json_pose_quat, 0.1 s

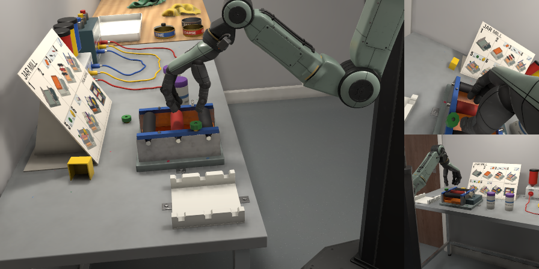R 441 -361 152, 8 4 -100, 51 -86 1, 42, tips 19 25 149, 27 87 150, 6 87 150, -16 87 145. Base. Camera 1210 492 646, -62 -65 -45, -70 71 -5
{"arm": {"position": [0.441, -0.361, 0.152], "rotation": [0.009, -0.963, -0.266, -0.046], "gripper": 0.042, "thumb": [0.019, 0.025, 0.149], "index": [0.027, 0.087, 0.150], "middle": [0.006, 0.087, 0.150], "ring": [-0.016, 0.087, 0.145]}, "base": [0.000, 0.000, 0.000]}

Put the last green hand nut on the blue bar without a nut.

{"arm": {"position": [0.436, -0.409, 0.157], "rotation": [0.018, -0.964, -0.226, -0.141], "ring": [-0.016, 0.088, 0.145]}}
